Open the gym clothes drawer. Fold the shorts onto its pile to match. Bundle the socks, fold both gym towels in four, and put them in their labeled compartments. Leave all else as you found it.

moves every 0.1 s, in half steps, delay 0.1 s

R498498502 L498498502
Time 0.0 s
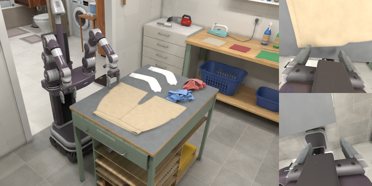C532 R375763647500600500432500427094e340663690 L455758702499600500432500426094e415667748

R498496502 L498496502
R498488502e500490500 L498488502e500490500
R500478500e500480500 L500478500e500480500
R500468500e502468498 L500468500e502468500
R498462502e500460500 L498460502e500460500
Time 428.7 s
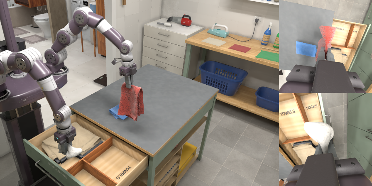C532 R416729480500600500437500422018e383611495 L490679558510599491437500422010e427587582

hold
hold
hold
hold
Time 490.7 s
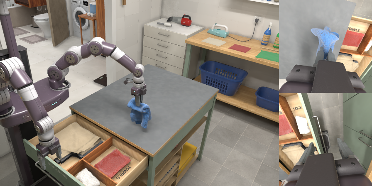C532 R399733463500600500438500422078e365620489 L506719572506600496438500421016e442629586

L482520484510502495500
L478526476511502493500
L473526470511500493500
L473524464511500493500
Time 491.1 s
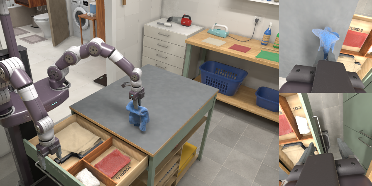C532 R400733463500600500438500422078e365620489 L503724569508600502439506421016e441629582

L470522461511500493500
L472522458511500493500
L472526460511500493500
L472530462511500493500
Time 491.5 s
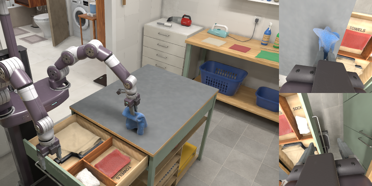C532 R399733463500600500438500422078e365620489 L497729561512599509440515422015e438629575

L472532462511500493500
Re500502498 L472536462511500493500e500518456
L474536462509500493500
L475538464508500495500
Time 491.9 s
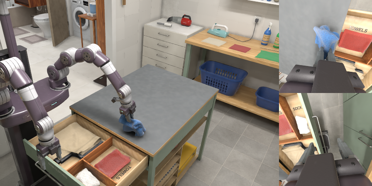C532 R399733463500600500438500422078e365620489 L492736553517597517441524423015e437633566

L475540466508500497500
L477540468506502497500
L477540470504502498500
L477538470504500498500
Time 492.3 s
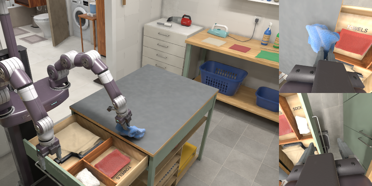C532 R399733463500600500438500422078e365620489 L487745545518596522441529425015e437639559

L477536472504500498500
L477534474
L478530476
L480526478
